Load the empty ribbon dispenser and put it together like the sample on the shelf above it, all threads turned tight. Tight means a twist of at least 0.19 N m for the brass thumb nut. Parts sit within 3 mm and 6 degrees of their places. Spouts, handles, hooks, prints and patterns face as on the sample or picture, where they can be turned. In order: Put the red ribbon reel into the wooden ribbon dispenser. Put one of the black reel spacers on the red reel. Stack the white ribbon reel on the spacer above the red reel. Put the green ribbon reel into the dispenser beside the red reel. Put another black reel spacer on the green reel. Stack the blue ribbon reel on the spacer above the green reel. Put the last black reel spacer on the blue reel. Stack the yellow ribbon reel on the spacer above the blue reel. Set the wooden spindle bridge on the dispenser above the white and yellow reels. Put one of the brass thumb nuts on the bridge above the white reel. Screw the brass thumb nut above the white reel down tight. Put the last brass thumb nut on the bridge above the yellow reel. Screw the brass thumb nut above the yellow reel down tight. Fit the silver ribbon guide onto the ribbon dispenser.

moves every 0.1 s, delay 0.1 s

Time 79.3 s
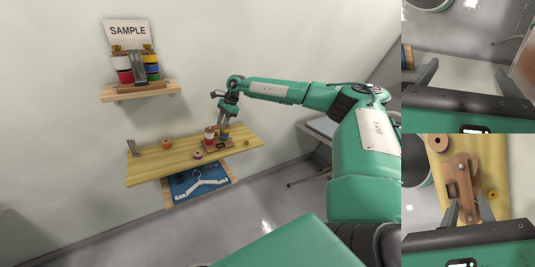C538 R526601395476597490463500593038e611543340 L371587263500600500407500463110e346564180 E479538

hold
R501492499
R502480500
R502472499502496500500
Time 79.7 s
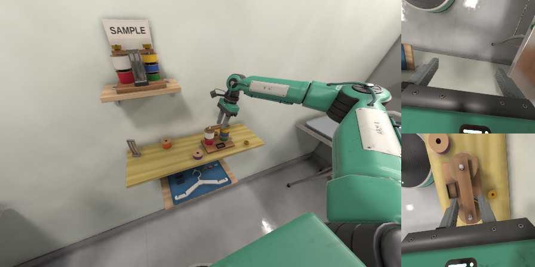C538 R526597395476597490463500593038e611542339 L371587263500600500407500463110e346564180 E479538

R503470496504490500500
R504471496506485499500
R504472498506483499500e498488498
R502476501506483499500
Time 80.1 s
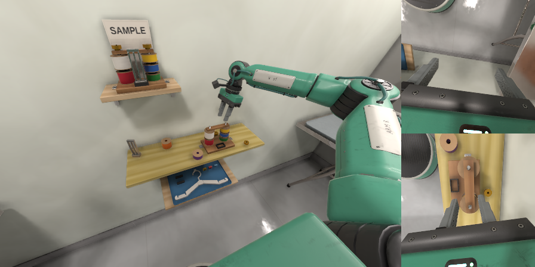C538 R527585394479597493445494583038e612538338 L371587263500600500407500463110e346564180 E479538

R500478506506483499500
R499486512506483498500
R497496516505483498500
R496507518505483498500
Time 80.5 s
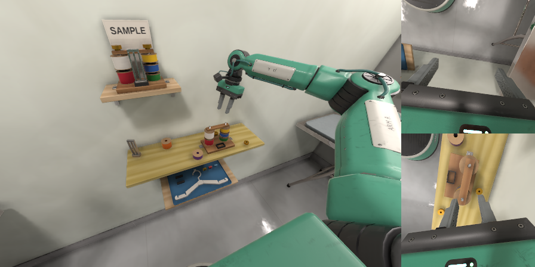C538 R526579399482598496426489566038e607536340 L371587263500600500407500463110e346564180 E479538

R497513517505483498500
R497518514505483498500
R498519512505483498500
R499521510505483498500
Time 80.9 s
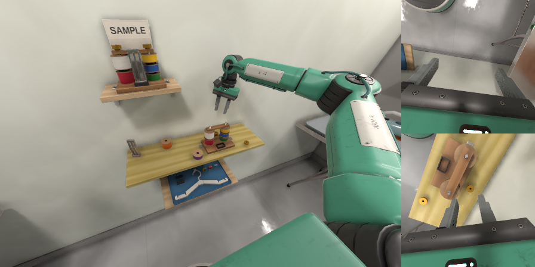C538 R525586405486599498413488547038e604538343 L371587263500600500407500463110e346564180 E479538

R499522509505483498500e492504505
R499523507505483497500e492504505
R499522506505483497500
R499525505504483497500
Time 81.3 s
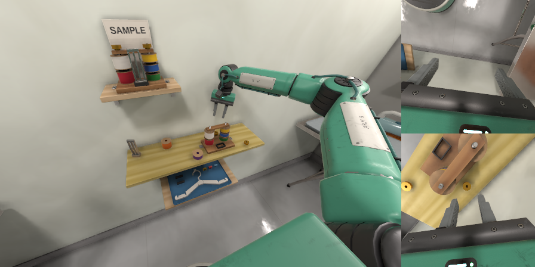C538 R524595409490599502403489522038e601540345 L371586263500600500407500463110e346564180 E479538

R500526504504483497500
R500526503504483497500
R499527502503482497500
R499527502503483497500
